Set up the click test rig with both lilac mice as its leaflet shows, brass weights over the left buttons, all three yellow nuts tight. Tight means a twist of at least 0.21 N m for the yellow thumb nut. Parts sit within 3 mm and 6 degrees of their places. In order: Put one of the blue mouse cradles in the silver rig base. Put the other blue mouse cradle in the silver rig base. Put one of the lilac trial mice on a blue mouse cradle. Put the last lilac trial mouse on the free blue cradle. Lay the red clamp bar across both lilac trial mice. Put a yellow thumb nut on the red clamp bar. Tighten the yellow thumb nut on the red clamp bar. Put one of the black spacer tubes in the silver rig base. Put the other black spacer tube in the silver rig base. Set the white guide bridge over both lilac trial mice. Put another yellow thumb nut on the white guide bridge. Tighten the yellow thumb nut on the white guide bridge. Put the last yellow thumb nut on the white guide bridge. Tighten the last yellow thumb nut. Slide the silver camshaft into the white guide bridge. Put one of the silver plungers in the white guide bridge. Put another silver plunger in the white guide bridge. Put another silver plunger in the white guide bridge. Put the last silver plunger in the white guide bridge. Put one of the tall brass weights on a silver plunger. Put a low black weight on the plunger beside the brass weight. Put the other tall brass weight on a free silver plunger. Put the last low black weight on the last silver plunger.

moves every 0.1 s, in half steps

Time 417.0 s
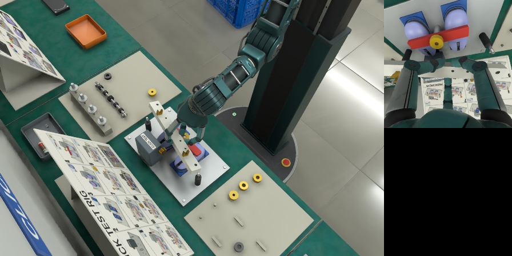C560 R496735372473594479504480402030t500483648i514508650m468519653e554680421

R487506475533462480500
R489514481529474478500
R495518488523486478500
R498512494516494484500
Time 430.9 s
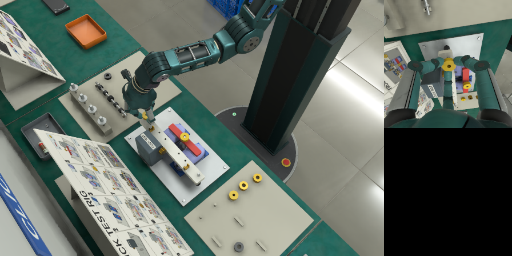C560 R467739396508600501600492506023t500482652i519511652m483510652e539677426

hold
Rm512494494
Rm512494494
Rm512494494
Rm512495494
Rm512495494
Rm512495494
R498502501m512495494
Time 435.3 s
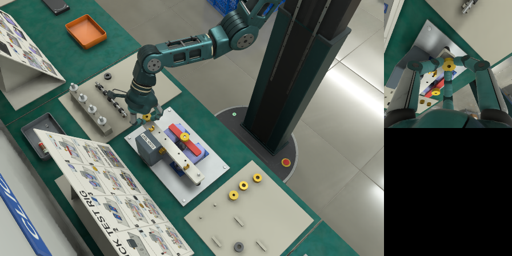C560 R467742396507600506569491572022t500482652i519511651m484509652e537677429

Rt501514494i482489490m517493492
R498498501500506503500i482489489m517493491
Ri482489489m517493491
Rt501512495i484490492m515494493
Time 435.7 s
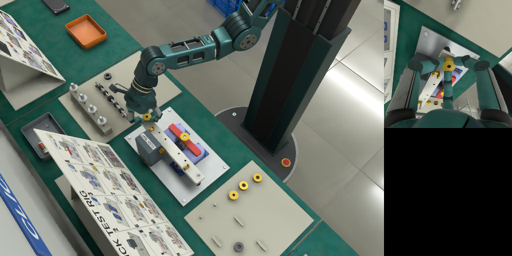C560 R467742396507600504578492562022t500482652i519511651m483510652e538677429

R500498503503498500500t500505498i493496497m507497497
R498496504503498497500t500499500i501500500m499500500
R498494504503490497500
R500494503503478500500t500499500i501501500m499501500
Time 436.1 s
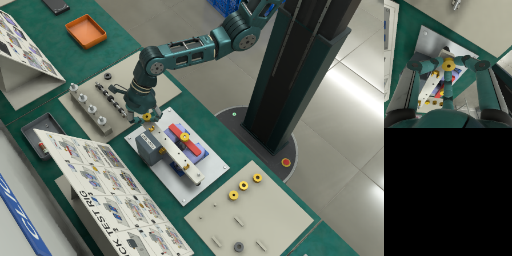C560 R467742396508599506576490564026t500480653i520511652m481511652e537677428

R501494504501446502500t500499500i502501500m499501500
R500494503500410500500t500498499i503502500m498501499
R500496500500392500500t500498499i501501500
R502498499500388500500i499500500
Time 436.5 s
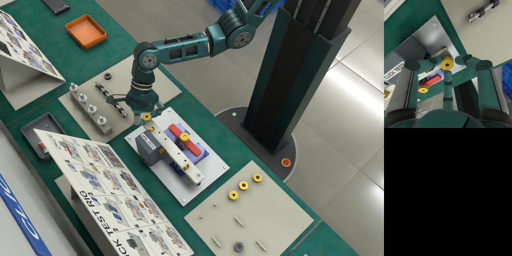C560 R467741397502599511527489596032t500476653i522513652m480512652e533675429

R500500500499386498500t500500499
R500500500499386498500
R500500500500388500500t500499500m499501500
R500498500500388500500i501500501m499501501
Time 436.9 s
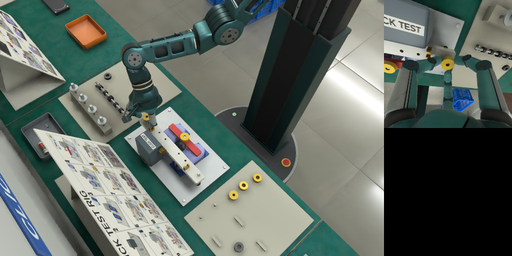C560 R468741397494599509446489583032t500476652i521512652m479512652e523669426

R500498500500386500500
R500500500502388499500
R500500500502388499500t500499500
R500498500500386500500
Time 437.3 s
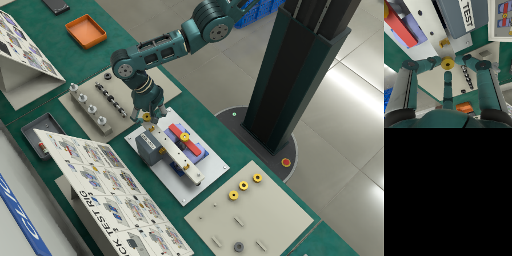C560 R467741397489599501402489514034t500475652i522513653m478513652e515661421

R500498500500386500500
R500500500502388499500
R500498500502388499500i501500500
R500500500500386500500
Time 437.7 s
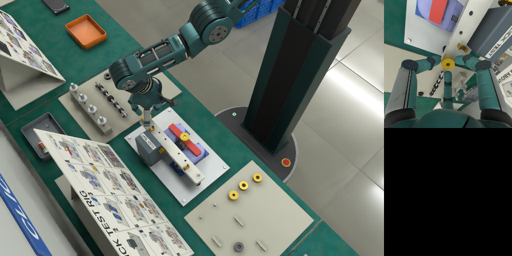C560 R467741397493599493425489434034t500474652i522513653m478513653e515659416

R500500500501386502500
R499500498501388502500
R499500498500388500500
R499500498500386500500
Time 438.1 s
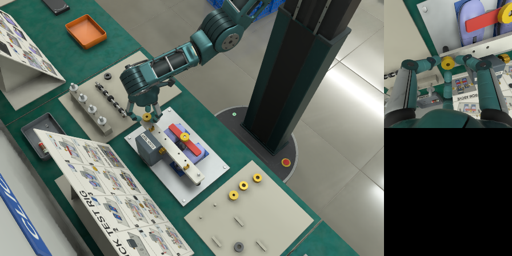C560 R467741396501599489500489401035t500474652i522513653m478513653e523666416

R500500500500386503500
R500502500500388503500
R500502500500388500500
R502502499500386500500
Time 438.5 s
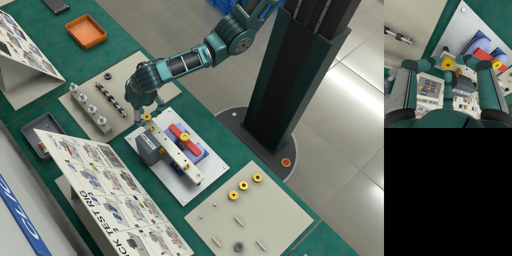C560 R467741396509599494575489435035t500474652i522513653m478513653e533673421

R502504499498386501500
R500504500498392501500
R498502501498428501500
R498502501498470501500
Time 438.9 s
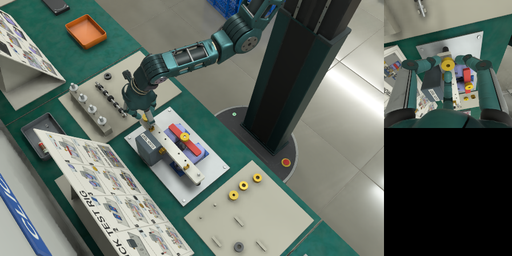C560 R467741396511599501599489503035t500474652i522513653m478513653e538677426

hold
hold
R500500500500502500500i498499500m502499500
Rt500504501i495497500m504497500
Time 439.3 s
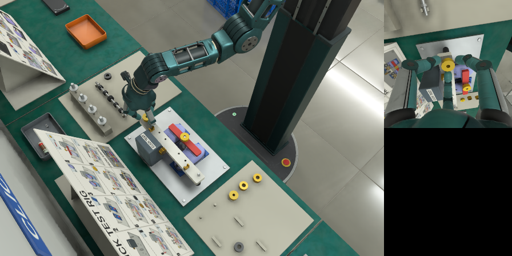C560 R467741397510599501599490506034t500474652i522513653m478513653e538677426

R502498499500506500500
R502498499500514500500t500504500i495497500m502499500
R500500500500536500500t500506500i495497500m500500499
R498500501500558500500t500503500i499500500
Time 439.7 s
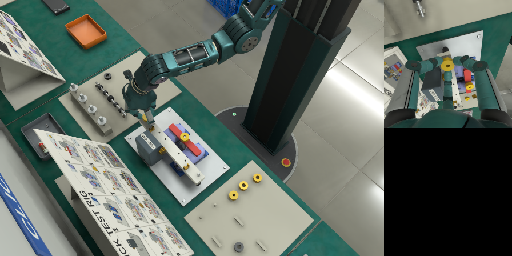C560 R467741396510599499599490492026t500479653i518510653m480511653e538676425

R501500502500582500500t500506497i492495495m509495496
R503502500502600499500t500509495i485492492m515491494
R501502502502608499500i487493493m513492494
R501500502500610500500t500510496i486492493m514492494
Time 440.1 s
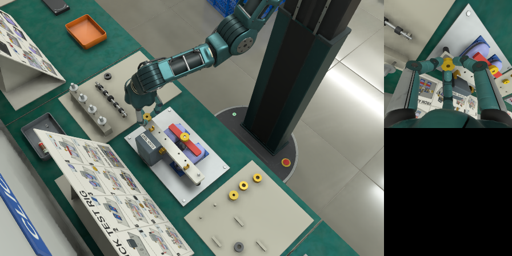C560 R467742397508599493570489430024t500480652i517510653m482510652e532673420

R503500500500610500500t500511495i483491491m515491493
R502500499500610500500t500513494i482490489m517490491
R500500500502608499500t500514493i480489488m519489490
R500500500500608497500
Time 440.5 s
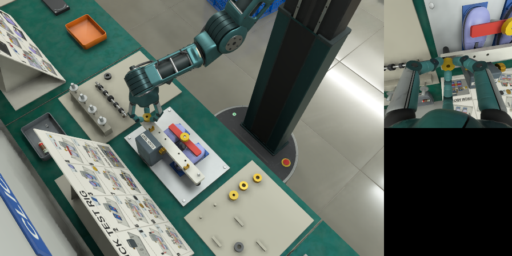C560 R467742397499599489496489401023t500481652i517510652m482510652e523666416

R502500499499610498500
R502498499500610500500i480489489
R499498498500608500500
R499500498499608498500
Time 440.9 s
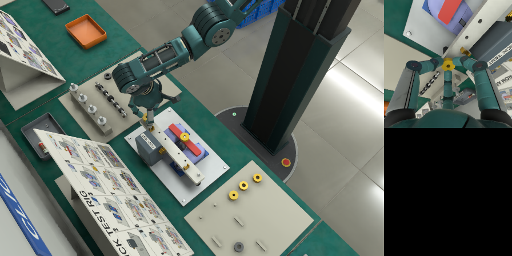C560 R468742397492599493424489436023t500481652i517510652m483510652e515659415

R499500498499610498500
R499498498500610500500
R497500500498608501500
R497500500498610501500
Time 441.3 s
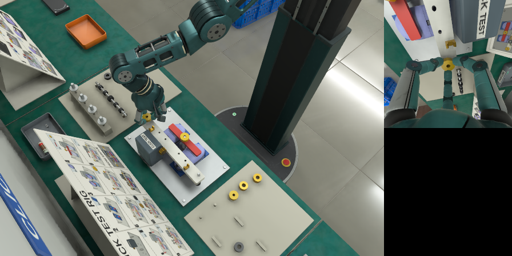C560 R468742396490599502401489512023t500481652i517510652m483510652e514660420

R497500500498610501500
R497500500498610501500
R496500501498610501500
R496500501500608500500i479489488m518491490
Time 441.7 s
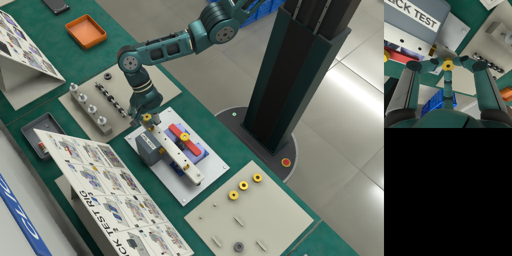C560 R468742396494599509442489581023t500481652i517510652m483510652e522668426

R497500503500608500500i479489488m518491490
R497500503500610503500i479489488m519491490
R497500503500610503500i479489488m519491490
R498500504500610503500i479489488m519491490
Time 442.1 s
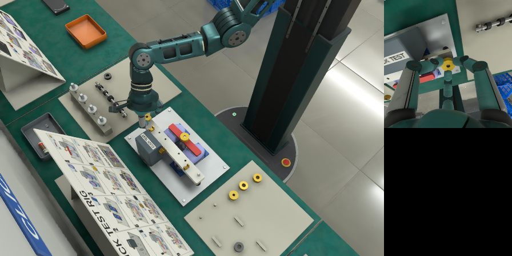C560 R467742396503599510520489597023t500481652i517510652m483510652e531674428

R498500504501608502500i479489488m519491490
R498500504501602502500i479489488m519491490
R500500503501564502500i479489488m519491490
Ri479489488m519491490
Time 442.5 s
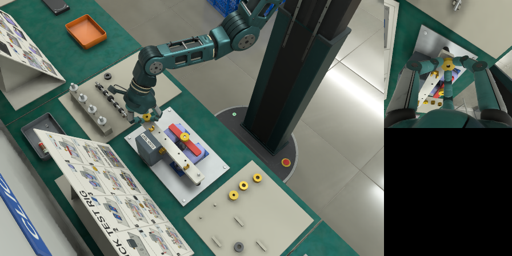C560 R467742396509599506577489563023t500481652i517510652m483510652e537677428

R500498503501502502500i479489488m519491491
R500498503501500502500i479489488m519491491
Ri479489488m519491490
Rt500510496i484492492m515493493
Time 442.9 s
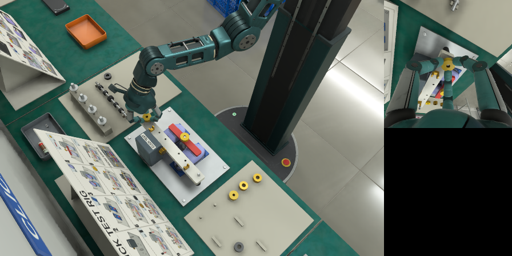C560 R467742396508599506578490562023t500481652i517510652m482510652e537677428

Rt500504499i494497498m505498498
R501500502500496500500t500499500i501500500m499500500
R501498502500488500500
R501498502500474500500t500498500i501501500m499501500
R501496502502438499500t500498499i502501499m498501499
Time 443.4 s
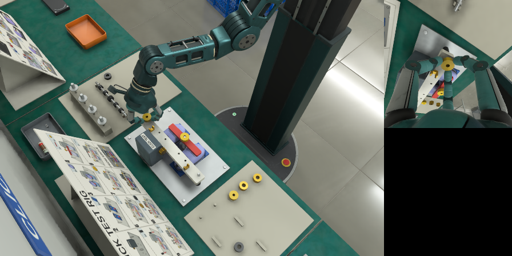C560 R467741396507599507571490569028t500478653i519511653m480511653e537677429

R501496502502404499500t500497499i503502499m497502499
R500498500500390500500m498501500
R502500499498388501500
R500500500499386498500
